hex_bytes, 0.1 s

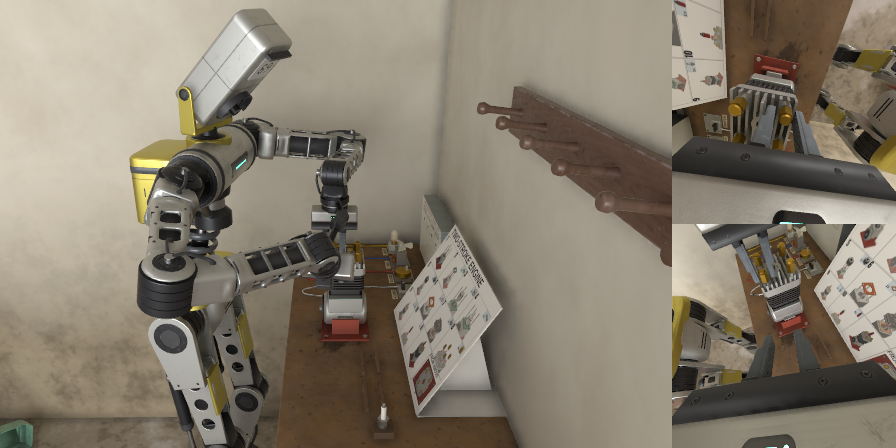R -4 580 1098, 12 64 76, 99 0 -16, 28. L 0 607 1272, 0 100 0, -100 0 1, 25. Base. Camera 830, 0 38 92, 100 -1 0

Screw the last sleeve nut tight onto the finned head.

800800800800800800BE58058078027FF800524C53800800800
